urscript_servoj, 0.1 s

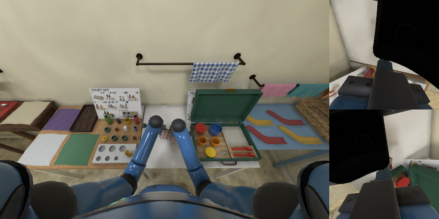R joints -24 5 115 -11 -101 -59, 512 -83 174, 32 -5 -95, 93 -18 32, 2. L joints -25 9 109 -6 -98 -77, 535 36 171, 32 -5 -95, -93 18 -32, 2. Torso joints 746. Base. Head 0 50. Camera 150 0 887, 62 0 -78, 0 -100 0
servoj([-0.4120, 0.0789, 2.0008, -0.1914, -1.7714, -1.0377]) # right
rq_move(248) # right
servoj([-0.4445, 0.1564, 1.8955, -0.1011, -1.7106, -1.3488]) # left
rq_move(248) # left
set_torso([0.746])
set_base([0.000, 0.000, 0.0000])
set_head([0.0017, 0.8736])

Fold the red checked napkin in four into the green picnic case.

servoj([-0.3750, 0.0875, 1.9970, -0.1565, -1.7420, -1.1517]) # right
rq_move(254) # right
servoj([-0.4701, 0.1651, 1.8905, -0.1446, -1.7107, -1.2446]) # left
rq_move(255) # left
set_base([0.000, 0.000, 0.0001])
set_head([-0.0006, 0.8737])
